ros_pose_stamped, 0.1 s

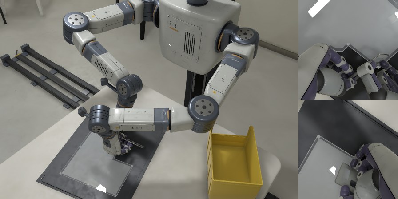R 528 -38 33, 77 4 -64, -62 -22 -76, 25, tips 16 20 107, 17 73 107, 6 45 62, -10 43 56, -22 42 51. L 523 23 41, -81 1 -59, -59 -7 81, 0, tips 15 -40 124, 20 -53 125, 4 -53 125, -12 -51 122, -28 -50 110. Camera 1018 560 959, -55 -46 -70, -63 77 -1
right_pose: {position: {x: 0.5281, y: -0.0377, z: 0.0330}, orientation: {x: -0.713, y: 0.557, z: -0.320, w: 0.280}}
right_gripper: {position: 0.0246}
right_thumb: {thumb_x: 0.0161, thumb_y: 0.0196, thumb_z: 0.1068}
right_index: {index_x: 0.0166, index_y: 0.0735, index_z: 0.1071}
right_middle: {middle_x: 0.0061, middle_y: 0.0449, middle_z: 0.0623}
right_ring: {ring_x: -0.0100, ring_y: 0.0433, ring_z: 0.0556}
right_little: {little_x: -0.0218, little_y: 0.0417, little_z: 0.0510}
left_pose: {position: {x: 0.5234, y: 0.0229, z: 0.0411}, orientation: {x: 0.650, y: -0.610, z: -0.335, w: 0.306}}
left_gripper: {position: 0.0000}
left_thumb: {thumb_x: 0.0152, thumb_y: -0.0395, thumb_z: 0.1244}
left_index: {index_x: 0.0204, index_y: -0.0528, index_z: 0.1253}
left_middle: {middle_x: 0.0037, middle_y: -0.0529, middle_z: 0.1251}
left_ring: {ring_x: -0.0124, ring_y: -0.0512, ring_z: 0.1218}
left_little: {little_x: -0.0280, little_y: -0.0497, little_z: 0.1096}

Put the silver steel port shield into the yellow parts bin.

right_pose: {position: {x: 0.5279, y: -0.0378, z: 0.0333}, orientation: {x: -0.713, y: 0.557, z: -0.320, w: 0.280}}
right_gripper: {position: 0.0209}
right_thumb: {thumb_x: 0.0161, thumb_y: 0.0206, thumb_z: 0.1068}
right_index: {index_x: 0.0166, index_y: 0.0725, index_z: 0.1072}
right_middle: {middle_x: 0.0061, middle_y: 0.0450, middle_z: 0.0622}
right_ring: {ring_x: -0.0101, ring_y: 0.0436, ring_z: 0.0554}
right_little: {little_x: -0.0211, little_y: 0.0411, little_z: 0.0514}
left_pose: {position: {x: 0.5235, y: 0.0230, z: 0.0411}, orientation: {x: 0.650, y: -0.609, z: -0.335, w: 0.306}}
left_gripper: {position: 0.0003}
left_thumb: {thumb_x: 0.0163, thumb_y: -0.0539, thumb_z: 0.1191}
left_index: {index_x: 0.0201, index_y: -0.0463, index_z: 0.1229}
left_middle: {middle_x: 0.0045, middle_y: -0.0490, middle_z: 0.1231}
left_ring: {ring_x: -0.0119, ring_y: -0.0485, ring_z: 0.1208}
left_little: {little_x: -0.0279, little_y: -0.0496, little_z: 0.1096}
